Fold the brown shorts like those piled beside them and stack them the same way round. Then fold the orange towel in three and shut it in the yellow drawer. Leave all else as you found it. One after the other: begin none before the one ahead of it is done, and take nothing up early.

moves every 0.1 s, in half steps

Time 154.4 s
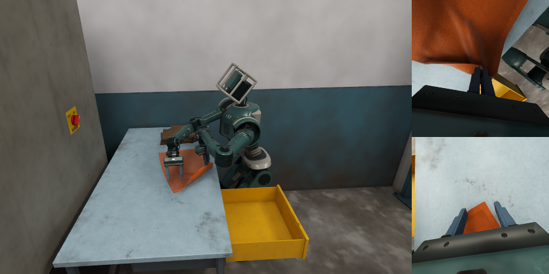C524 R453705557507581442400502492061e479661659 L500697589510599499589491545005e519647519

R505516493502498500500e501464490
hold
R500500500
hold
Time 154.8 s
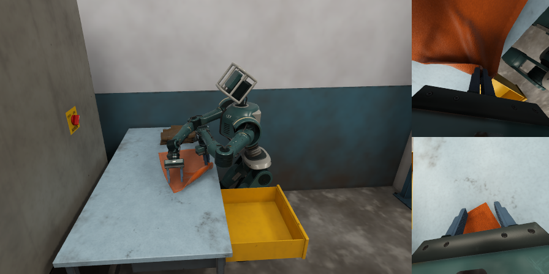C524 R453707556507581442400502491061e479657657 L500697589510599499589491545005e519647519

hold
R500508500498502500500
R500518502494506497500
R502528502490510497500
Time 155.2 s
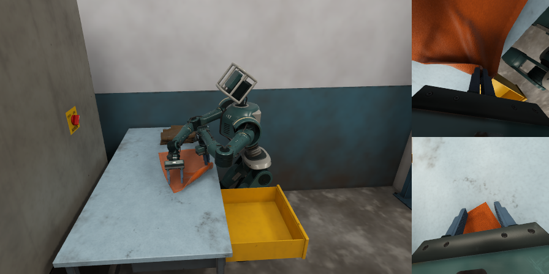C524 R453709557506580440400503494061e478658658 L500697589510599499589491545005e519647519

R502536502486510496500
R502536502488510497500
R500526502492508497500
R502514500494504499500
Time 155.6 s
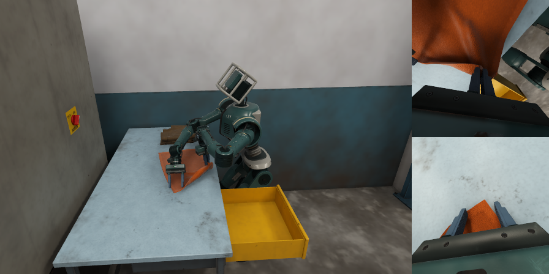C524 R454716557504575434400505500061e477664663 L500697589510599499589491545005e519647519

hold
hold
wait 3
R500500498
hold
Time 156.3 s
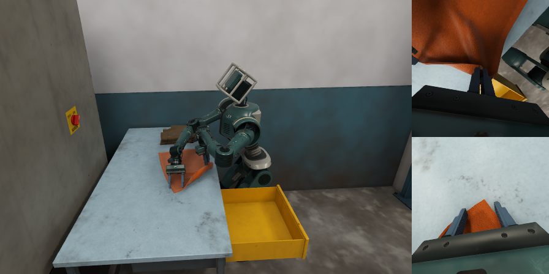C524 R454716557503574433400504500061e477665664 L500697589510599499589491545005e519647519

R500500498
hold
hold
hold
R500504500
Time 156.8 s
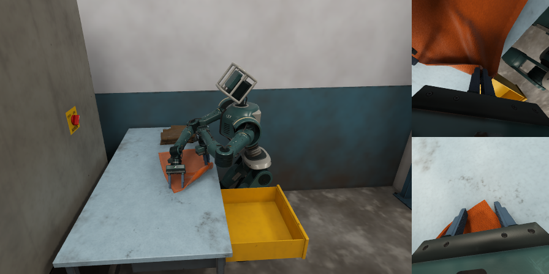C524 R454716556503574433400505500061e477665663 L500697589510599499589491545005e519647519

R500512500
R500514500
R500510500
R500508500
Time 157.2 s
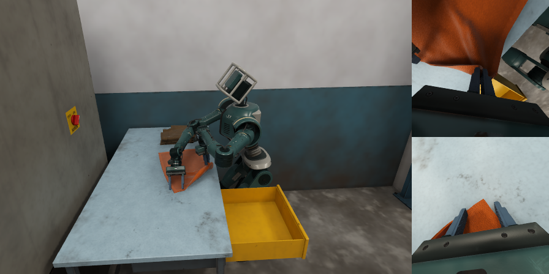C524 R454719556503574433400505500061e478666663 L500697589510599499589491545005e519647519

R500508500
R500510500
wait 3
R500508500
hold
hold
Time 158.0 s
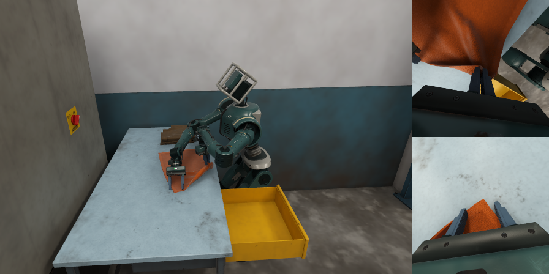C524 R454719556503574433400504500061e478666663 L500697589510599499589491545005e519647519

R500508500502500498460
R502508500502500498460
R504508500500500498460
R508506501500498500490
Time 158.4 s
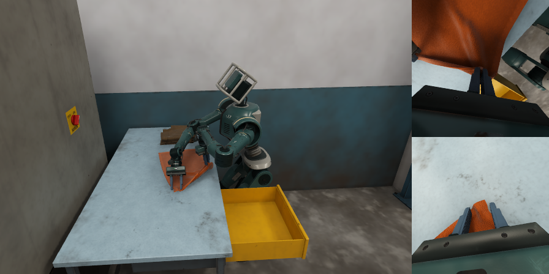C524 R454719556504574432400505500037e477667663 L499697589510599499589492545005e519647519

R506506501502500500490
R502508500502500500490
R504506501502500500490
R502508500502502500490
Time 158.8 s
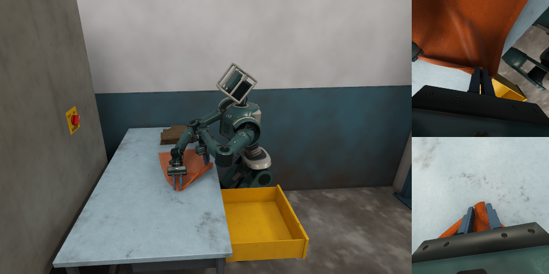C524 R456719556504574433400505500027e477666664 L500697589510599499589492545005e519647519

R500508500502502502490
R498508502502500502490
R496508501500500500491
R494508501500502500493
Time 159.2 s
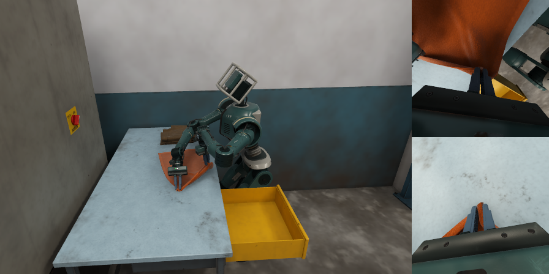C524 R456719556504574432400506500009e477666664 L499697589510599498589492545005e519647519

R496506501502502502494
R496508501
hold
hold
R495494507502500502500 L500498504500502502500
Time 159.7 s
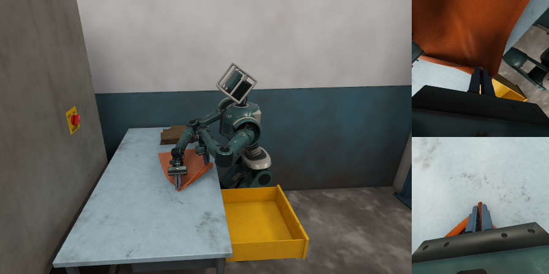C524 R456719556504574433400505500007e477666664 L499697589510599498589492545005e519647519

R494478513501498504500 L499498508498504504500
R495462522500496504490 L499498512495506507500
R495452528498496504500 L499496512495508511500
R494450533497496506500 L498496514495510511500
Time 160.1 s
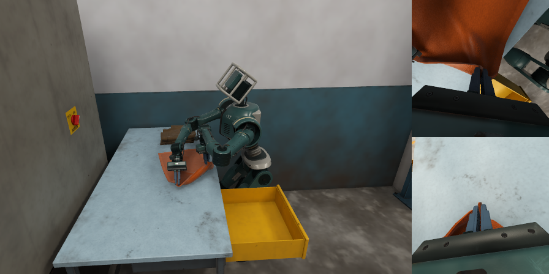C524 R455711561503574433400502498005e473662670 L499696591504600495591498542005e516647521

R494454535498496504500 L496496516495510507500
R489458539498496502500 L498496516498512504500
R487462541496496500500 L498494516498514502500
R486462547496496500500 L498490518498516500500
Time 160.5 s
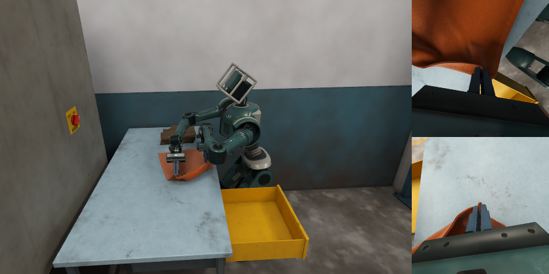C524 R453702569503572431400500495005e468657680 L499695594500600492594503534005e511646525

R484464550496496500500 L496490520498516498500
R482466550496496500500 L496490520498514500500
R481472552496496500500 L495492522498514500500
R481480552496496500500 L495494524498514498500
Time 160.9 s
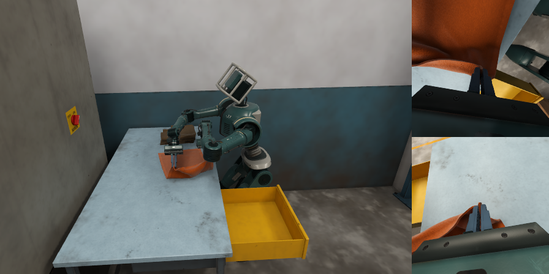C524 R449694580505570429400500493005e466656692 L498693599500600491597502523005e505644529

R481488552496496500500 L495496526498516498500
R483496552494496499500 L494500530494520499500
R483502552494496499500 L494504535492522501500
R485506553494494499500 L491510543490524499500e452482560
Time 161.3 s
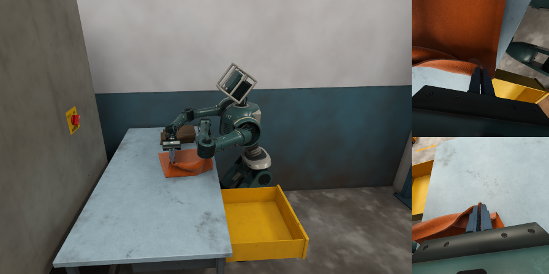C524 R445693592507567426401500490005e465658704 L496693605499599487600502509005e497644538

R487512553494494499500 L490514547490526499500e454472565
R487520555492494499500 L488518551490524501500e455484571
R487524553494494499500 L487520553490524501500e459500573
R489522541496496500500 L490518545492518499500e470502565
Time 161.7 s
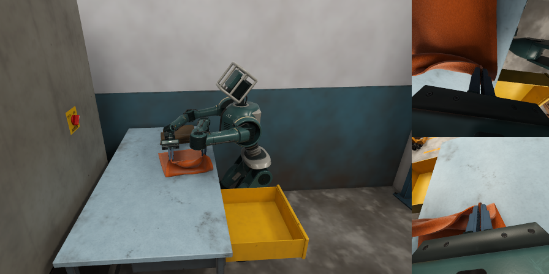C524 R443696603511564424401500486005e468663714 L494696615497598480600502493005e487641553

R493516527496496500500 L494512531494512499500
R496508514498498500500 L496506516498508500500
hold
L500500500
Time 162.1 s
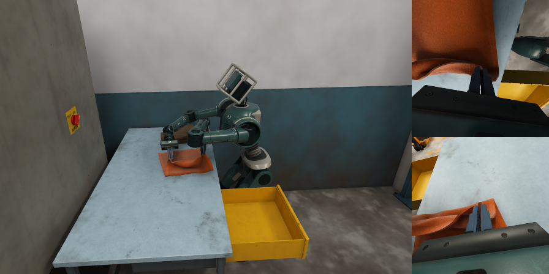C524 R441699608512562423401500484005e469666717 L493699620496597476599501484005e484641559

hold
hold
hold
R499502508498500500500 L499504508498502500500
R496506516494498499500 L496510518496506501500e490486529
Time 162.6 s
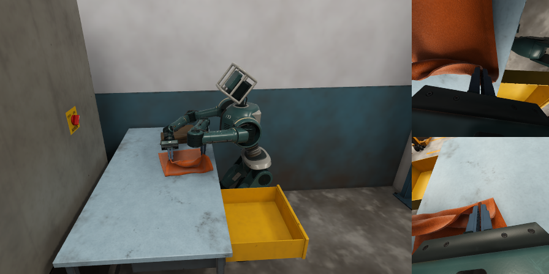C524 R441699608512562422401500484005e469666718 L493699621496597476599501484005e484641560

R493510523490498497500 L495514526492510501500e487474543
R493514527490498497500 L494518531492512501500e486486551
R492516529488498499500 L494522532492512501500e487500553
R495518528488498499500 L494522532492512503500
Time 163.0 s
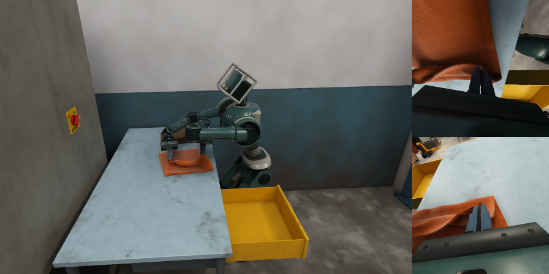C524 R439703615515554417402500483005e472671723 L491703628492595470597500475005e481638571

R495520526488498497500 L494522532492512503500
R493522523490498497500 L494524530492514503500
R493524523490498499500 L495526528492514503500
R493526521488498499500 L495528526492514503500
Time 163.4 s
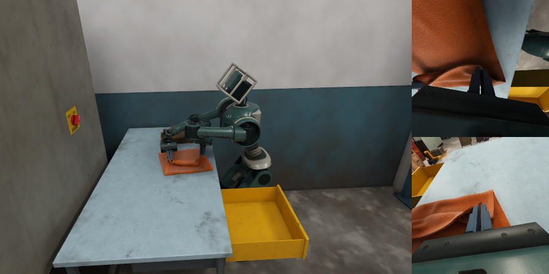C524 R438707620517547413402500481005e476678726 L490709634487592464594500466005e479640582

R496522518490498499500 L498522520494510501500
R497516512 L498516514496506501500
R500508504498500500500
L500502502500502500500
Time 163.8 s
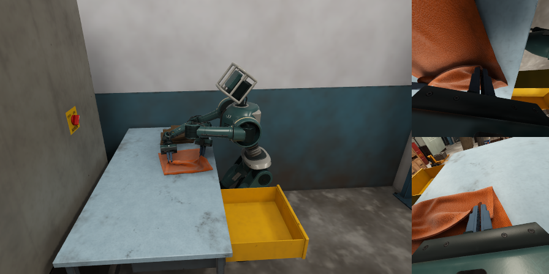C524 R438710622517544412402500481005e478681727 L489712637485591462593500462005e479642588

R500500500
hold
hold
R498500500500500500540 L500500500500500500540
R496500501500500500540 L500500500500500500540
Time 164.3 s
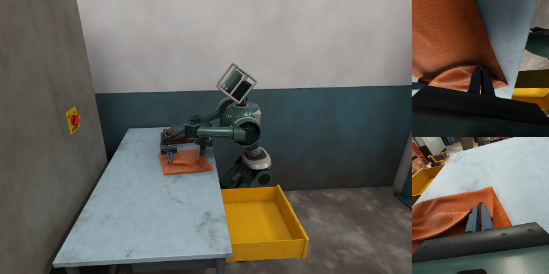C524 R437710622517544412402500481011e478681727 L489712637485591463592500462010e479642588

R496500501500500500540 L500500500500500500540
R496500501500500500540 L500500500500500500540
R496500501500500500540 L500500500500500500539
R496498501500500500533
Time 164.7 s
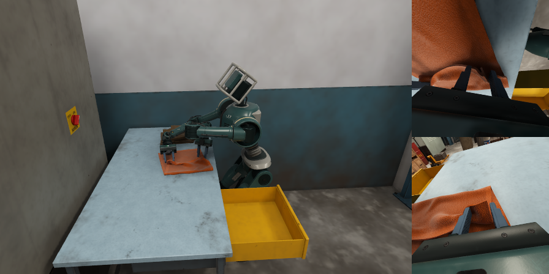C524 R436710623517544412402500481047e478681726 L489712637485591463593500462045e479642588

R495494505 L500496502
R497490510 L501488504
R496484516 L503482506
R496478520 L505478509
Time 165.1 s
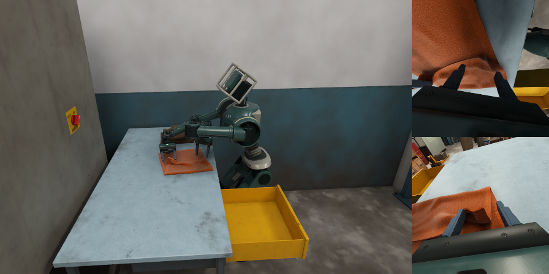C524 R436708625517544412402500481071e478680728 L490710638485591463592500462066e479641588

R495474526 L504472513e502472512
R495472528 L504468513e506452517
R495472528 L504468513e506460515
R495472524 L504472513
